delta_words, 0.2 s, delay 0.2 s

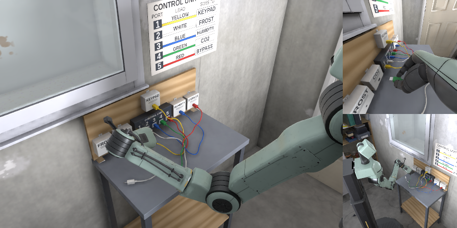R -150 724 831, -37 78 50, 83 3 56, 2, tips 20 40 148, 22 70 150, 8 54 76, -14 51 67. Base. Camera 834, -1 58 82, 100 1 0

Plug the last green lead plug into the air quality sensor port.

R left 19 down 32 away 43 cw 1 close 2t502516495i502484495m500500500r500499500 B500500500
